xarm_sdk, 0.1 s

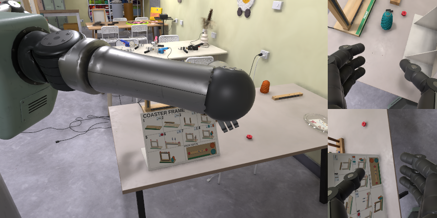R 506 -583 1112, 56 -28 -78, -78 -51 -37, 58, tips 0 -39 145, 23 37 146, 0 37 147, -23 37 147. L 673 -21 1090, 53 -40 -75, -61 -79 -1, 57, tips 0 38 145, 23 -37 147, 0 -37 147, -23 -37 147. Base. Camera -312 -602 1594, 82 29 -49, 34 -94 1
right.set_servo_cartesian([505.7, -583.1, 1112.5, -154.8, -29.9, -69.8])
right.set_gripper_position(389)
right.move_thumb(0.0, -38.7, 144.9)
right.move_index(23.0, 36.7, 146.4)
right.move_middle(0.0, 36.7, 146.6)
right.move_ring(-23.0, 36.5, 146.5)
left.set_servo_cartesian([673.1, -20.7, 1089.7, -179.5, -41.7, -37.8])
left.set_gripper_position(386)
left.move_thumb(0.0, 38.5, 144.6)
left.move_index(23.0, -36.7, 146.8)
left.move_middle(0.0, -36.5, 146.8)
left.move_ring(-23.0, -36.8, 146.8)
base.move(0.0, 0.0, 0.0)

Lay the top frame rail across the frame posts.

right.set_servo_cartesian([505.7, -582.3, 1112.9, -154.8, -29.8, -69.8])
right.set_gripper_position(392)
right.move_index(23.0, 37.3, 146.4)
right.move_middle(0.0, 36.1, 146.7)
right.move_ring(-23.0, 36.0, 146.6)
left.set_servo_cartesian([673.0, -20.1, 1089.8, -179.6, -41.7, -37.9])
left.set_gripper_position(392)
left.move_thumb(0.0, 39.6, 144.4)
left.move_index(23.0, -36.4, 146.8)
left.move_middle(0.0, -36.9, 146.9)
left.move_ring(-23.0, -36.6, 146.8)
base.move(-3.7, -20.7, 0.6)
